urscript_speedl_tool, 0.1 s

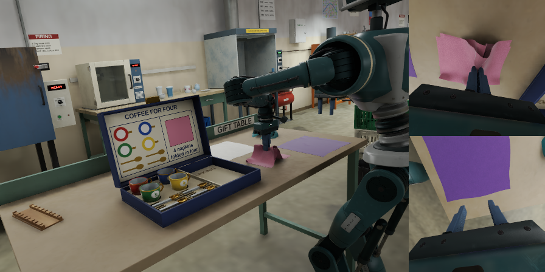R 591 305 1496, -8 99 -6, -63 -1 78, 50. L 239 391 1259, -1 100 0, -78 0 -63, 3. Base. Camera 449, -2 24 97, 100 10 0

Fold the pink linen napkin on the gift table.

speedl(in_tool([0.000, 0.000, 0.000, 0.00, 0.00, 0.00]), a=5) # right
rq_move(139) # right
speedl(in_tool([0.003, 0.002, -0.012, 0.00, 0.00, 0.00]), a=5) # left
rq_move(255) # left
set_base([0.000, 0.000, 0.00])
